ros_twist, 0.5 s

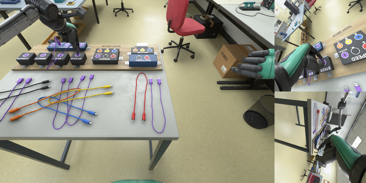R 484 -342 133, 80 21 -56, -26 97 0, 12, tips 15 27 124, 15 66 125, 7 43 74, -10 40 66, -21 39 60. L 688 283 84, -2 1 -100, -99 -16 1, 4, tips 15 -33 124, 16 -60 125, 6 -44 71, -10 -40 65, -21 -40 58. Base. Head 0 40. Camera 163 0 399, 64 0 -77, 0 -100 0

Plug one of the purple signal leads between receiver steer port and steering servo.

right_twist: {linear: {x: 0.000, y: 0.000, z: 0.000}, angular: {x: 0.00, y: 0.00, z: 0.00}}
right_gripper: {position: 0.012}
right_thumb: {thumb_x: 0.000, thumb_y: 0.000, thumb_z: 0.000}
right_index: {index_x: 0.000, index_y: 0.000, index_z: 0.000}
right_middle: {middle_x: 0.000, middle_y: 0.000, middle_z: 0.000}
right_ring: {ring_x: 0.000, ring_y: 0.000, ring_z: 0.000}
right_little: {little_x: 0.000, little_y: 0.000, little_z: 0.000}
left_twist: {linear: {x: -0.001, y: -0.001, z: 0.002}, angular: {x: -0.02, y: -0.02, z: 0.00}}
left_gripper: {position: 0.010}
left_thumb: {thumb_x: 0.000, thumb_y: -0.001, thumb_z: 0.000}
left_index: {index_x: 0.001, index_y: -0.001, index_z: 0.000}
left_middle: {middle_x: 0.000, middle_y: 0.000, middle_z: 0.005}
left_ring: {ring_x: 0.000, ring_y: 0.000, ring_z: 0.003}
left_little: {little_x: 0.000, little_y: 0.001, little_z: 0.002}
cmd_vel: {linear: {x: 0.000, y: 0.000}, angular: {z: 0.000}}
head: {pan: 0.00, tilt: 0.00}
